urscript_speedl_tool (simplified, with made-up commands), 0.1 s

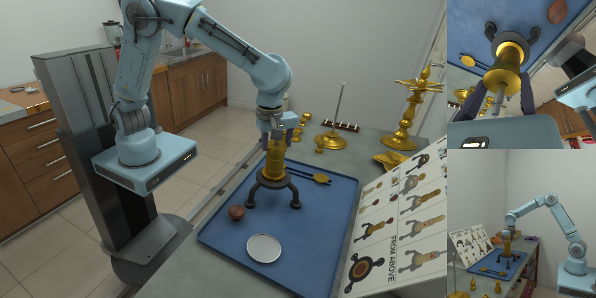R 110 353 584, 0 100 1, -97 0 -26, 59. Base. Camera 552, -1 52 85, 100 3 0

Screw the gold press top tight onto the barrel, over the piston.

speedl(in_tool([-0.054, -0.002, 0.001, -0.02, -0.06, 1.84]), a=5)
rq_move(81)
set_base([0.000, 0.000, 0.00])
